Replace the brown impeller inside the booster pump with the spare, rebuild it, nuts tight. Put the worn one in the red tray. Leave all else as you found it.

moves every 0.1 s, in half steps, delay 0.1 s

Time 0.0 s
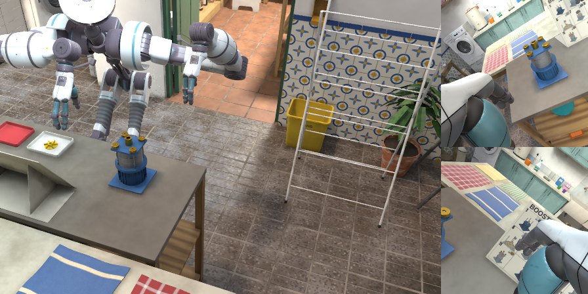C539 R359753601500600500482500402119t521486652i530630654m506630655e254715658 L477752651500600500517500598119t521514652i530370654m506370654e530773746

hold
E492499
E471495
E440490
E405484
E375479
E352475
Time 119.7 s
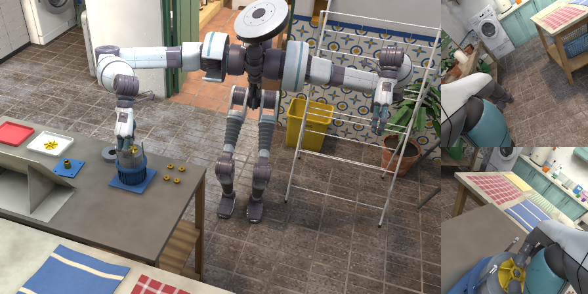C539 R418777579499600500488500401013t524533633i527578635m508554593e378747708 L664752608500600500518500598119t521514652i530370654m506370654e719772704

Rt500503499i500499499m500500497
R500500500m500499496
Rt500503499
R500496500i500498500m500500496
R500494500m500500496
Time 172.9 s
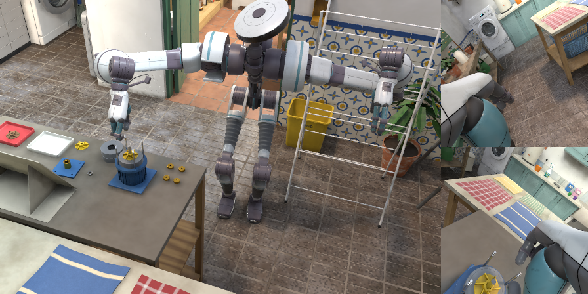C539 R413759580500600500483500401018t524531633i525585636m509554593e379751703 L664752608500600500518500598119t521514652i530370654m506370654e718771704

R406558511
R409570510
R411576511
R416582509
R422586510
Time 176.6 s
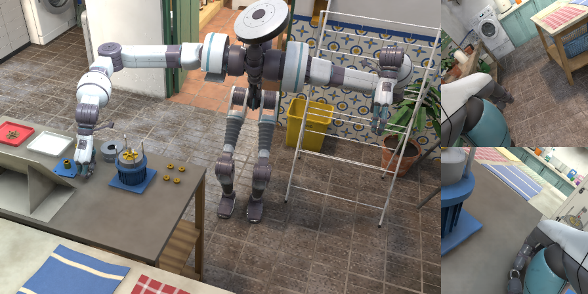C539 R372815585499600500483500401007t524536634i527573635m509554593e378753725 L664752608500600500518500598119t521514652i530370654m506370654e719772703

Rt501506498i501494498m500500496
R500498500m500500496
R500494500m500500496
R500488500t500506498m500500496
R500474500m500500496
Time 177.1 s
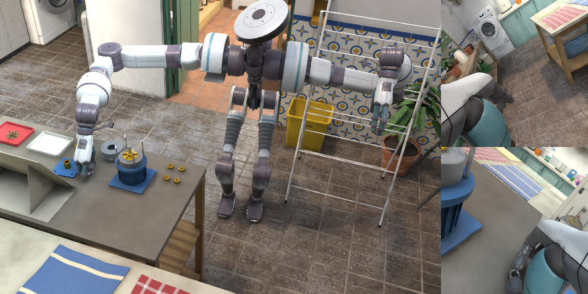C539 R372815585499600500483500401005t524538633i527572635m509554586e378753725 L664752608500600500518500598119t521514652i530370654m506370654e719772703

R500458500
R503436499t501506498m500500496
R507414499
R517398497
R527394495m500502498
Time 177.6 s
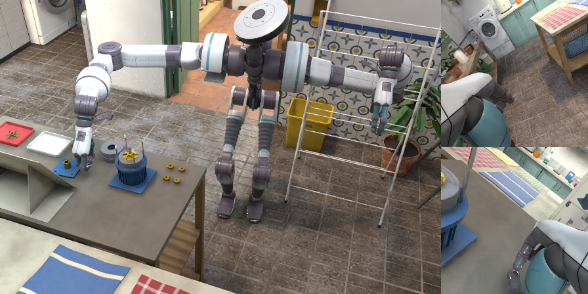C539 R373802585499600500483500401005t524538633i527572636m509554580e378752725 L664752608500600500518500598119t521514652i530370654m506370654e719772703

R538396494
R547400494
R558406490
R565412489e500502453
R575418487
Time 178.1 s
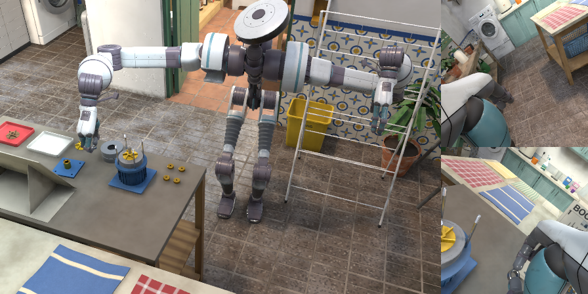C539 R383777584500600500483500401006t524538633i527572636m509556578e377752719 L664752608501600500518500598119t521514652i530370654m506370654e719772703

R581424488
R590436487
R593446486
R591462486
R584480487
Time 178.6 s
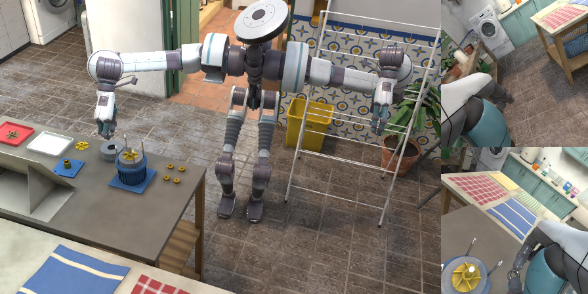C539 R404759581500600500483500402006t524538633i527572636m509556578e378753706 L664752608501600500518500598119t521514652i530370654m506370654e719772703

R565502489
R543524494
R521544497e498504508
R507558499
R500556500
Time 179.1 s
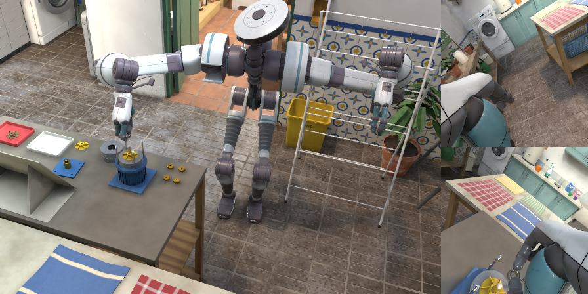C539 R418761578499600500483500401006t524538633i527572636m509556578e379756698 L664752608500600500518500598119t521514652i530370654m506370654e719772703

R499544502
R502526501
hold
R500502500
hold
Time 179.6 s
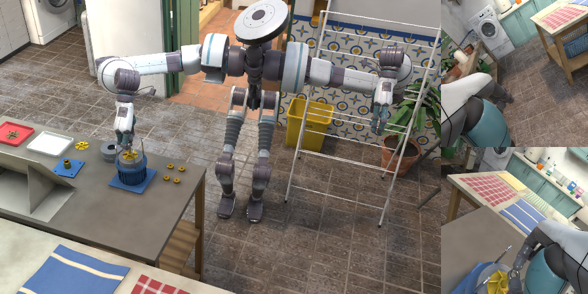C539 R418770578500600500483500401006t524538633i527572636m509556578e379757702 L664752608500600500518500598119t521514652i530370654m506370654e719772703

hold
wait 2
R498504499
R497510501
R497512501
R498512499
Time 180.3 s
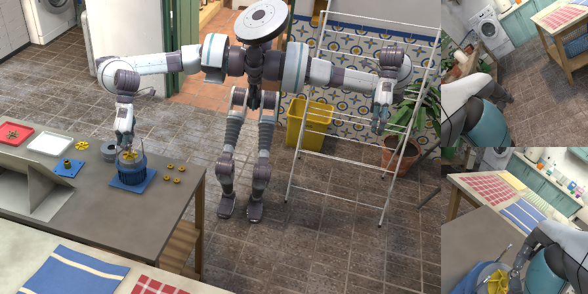C539 R418771579500600500483500401006t524538633i527572636m509556578e379757702 L664752608500600500518500598119t521514652i530370654m506370654e719772703

R500512500
R500514500
R500512500
R500514500
R500512500
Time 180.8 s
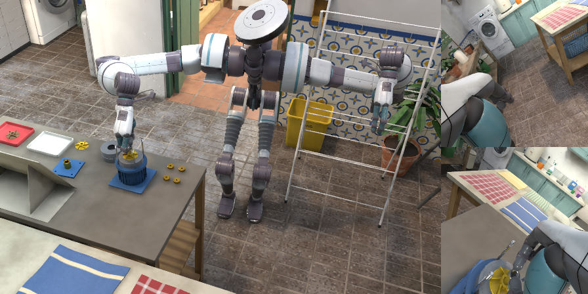C539 R418774579500600500483500401006t524538633i527572636m509556578e379757704 L664752608500600500518500598119t521514652i530370654m506370654e719772703

R500512500
R500512500
R500512500
R500514500
R502512501
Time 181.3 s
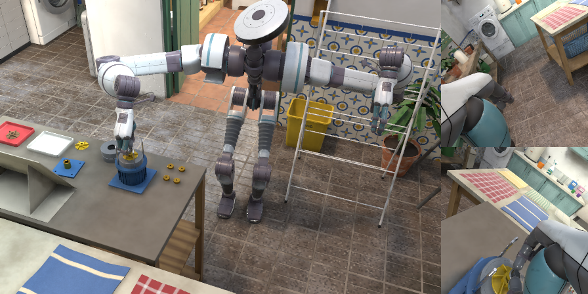C539 R418777579500600500483500401006t524538633i527572636m509556578e379758705 L664752608500600500518500598119t521514652i530370654m506370654e719772703

R502512501
R501508498
hold
R500500500
hold
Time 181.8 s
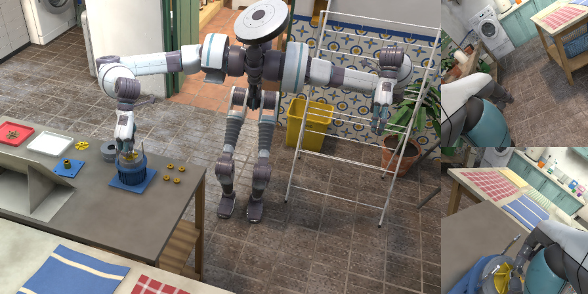C539 R418779579500600500483500401006t524538633i527572636m509556578e379758705 L664752608500600500518500598119t521514652i530370654m506370654e719772703

hold
Rt501503499i501497499
R500498500t500501500i500499500
Rt500499500i500501500
R501500498
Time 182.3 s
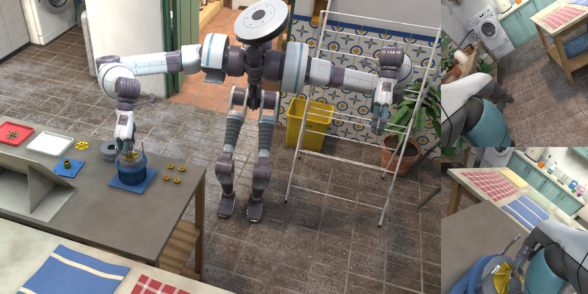C539 R418779579500600500483500401006t524538633i527572636m509556578e379758705 L664752608500600500518500598119t521514652i530370654m506370654e719772703

Rt500498500i500502500
Rt500498500
Rt500495500i499505500
Rt500493500i499510499m500499506
Rt500493500i499510499m500498509
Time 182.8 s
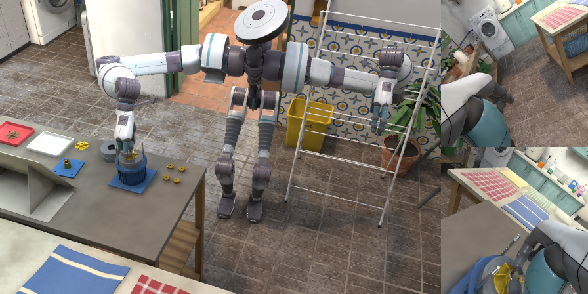C539 R418779578500600500483500401012t524534633i526576636m509556579e379758705 L664752608500600500518500598119t521514652i530370654m506370654e719772703

R500488500t500501500i500503500m500499510
R500466500t500499500i500502500m500500507
R500436500t500496500i499504500m500500505
R500408500t500491501i499509499m500500504e503482470
R496398503t498490507i498511504
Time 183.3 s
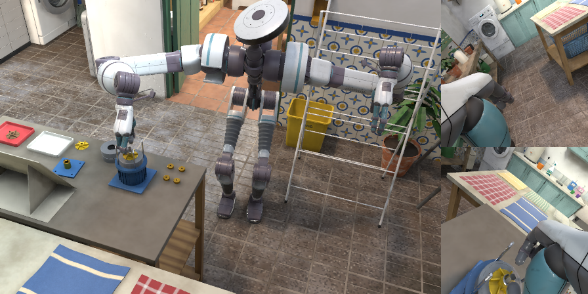C539 R418771578500600500483500401022t524528633i525586635m509554591e379758703 L664752608501600500518500598119t521514652i530370654m506370654e719772703

R493406510t497489513i497511510
R484432525t497490516i497510514
R466458544t499492512i498506514
R449488565t501489507i499509509
R439518582t501489503i500510505
